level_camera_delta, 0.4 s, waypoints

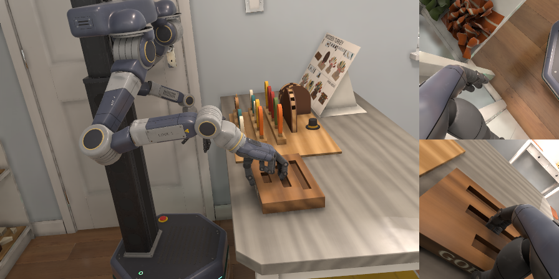R 103 519 898, 14 99 0, 99 -14 5, 65, tips 14 7 124, 23 87 125, 6 87 125, -10 43 56, -22 42 51. L -154 748 1670, -42 91 6, -90 -42 12, 96, tips 15 12 123, 21 -106 124, 4 -106 125, -13 -107 122, -28 -104 102. Base. Camera 1310, -4 40 92, 99 11 0

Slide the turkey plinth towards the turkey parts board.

R500475502500500500507t500497500i500503500m500503500r500499502l501499501 L500500500 B500500500
